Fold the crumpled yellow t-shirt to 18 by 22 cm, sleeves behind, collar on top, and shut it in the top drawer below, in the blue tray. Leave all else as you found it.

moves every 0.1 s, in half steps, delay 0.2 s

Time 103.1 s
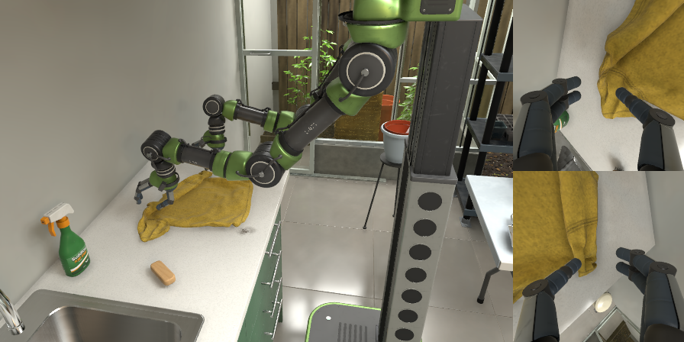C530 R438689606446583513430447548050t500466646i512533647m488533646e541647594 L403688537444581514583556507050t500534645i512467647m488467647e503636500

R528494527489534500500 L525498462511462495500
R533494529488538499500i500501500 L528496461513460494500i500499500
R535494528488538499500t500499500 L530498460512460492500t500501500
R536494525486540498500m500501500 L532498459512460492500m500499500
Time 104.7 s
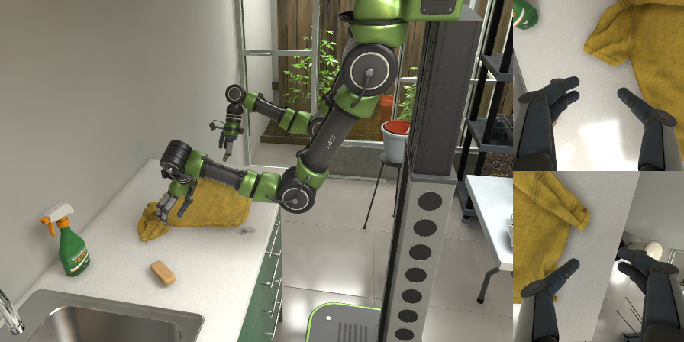C530 R461686619469593522490474596055t500463646i512535647m488535646e556653597 L427687515461592493552528580055t500537645i512465647m488465647e523651488

R549488497481536491500t500499500i500501500 L568488480515464480500t500501500
R550488495480536489500t500499500m500501500 L570486484515464480500t500501500i500499500
R549486493480536489500t500499500i500501500 L572484485515464480500t500501500
R551486492480534489500t500499500i500501500m500502500 L576482488515466480500t500501500i500499500m500499500
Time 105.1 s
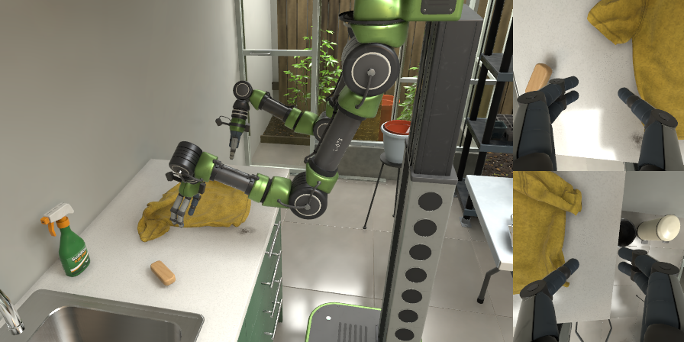C530 R470684619479596517510485598057t500462646i512536647m488536646e561655597 L438685511472596494535516592057t500538645i512463647m488463647e530654485

R550484488477534488500t500499500 L576478489516468477500t500501500
R549484487477532488500i500501500 L574478493514470478500
R533488491485522491500 L551484497510478484500
L528492498
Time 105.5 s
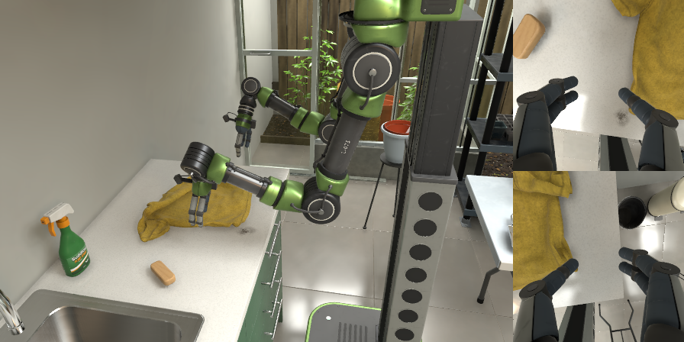C530 R479682617487599508530496595059t500462646i512537647m488538646e566656597 L451683509485599499516504599059t500538645i512463647m488463647e538656483

R505498498497504499500
hold
hold
R502500499 L502500499
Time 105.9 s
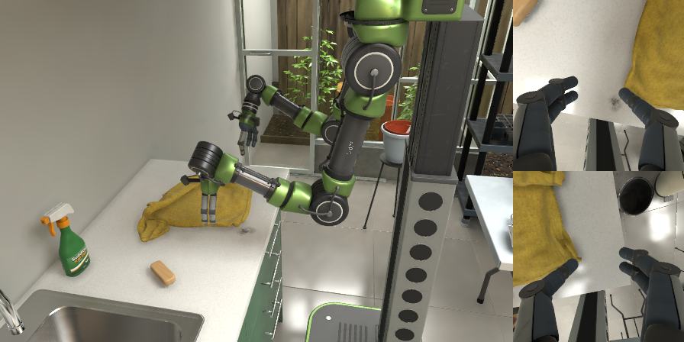C530 R483681616491600502540501592059t500461646i512537647m488538646e568656596 L458681508492600502506499600059t500539645i512463647m488462647e541657482

R504508500e498508501 L502508499e498508501
R503524501e498526501 L502524499e498526501
R502544499e498542501 L502544499e498542501
R502558499e500550500 L502558499e500552500
